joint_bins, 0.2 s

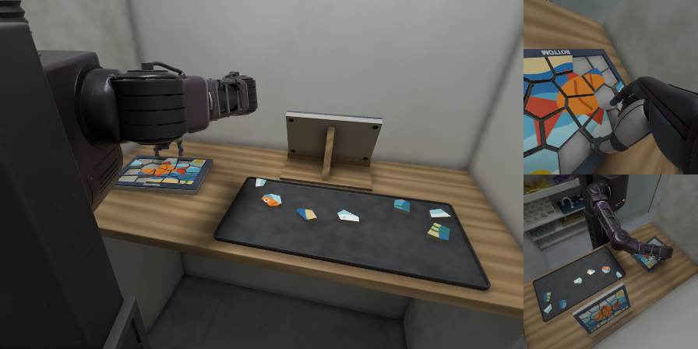R joints 78 25 -95 67 121 -62 -78, 529 -26 875, 4 2 -100, -28 96 1, 38, tips 12 4 104, 12 74 105, 5 36 62, -9 34 55, -18 33 49. Torso joints 667. Base. Camera -356 -315 1307, 87 -1 -50, -2 -100 0

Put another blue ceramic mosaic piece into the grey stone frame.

132 158 123 164 115 154 169 125 128 128 128 128 128 128 128 128 128 128 128 128 128 128 128 128 128 128 128
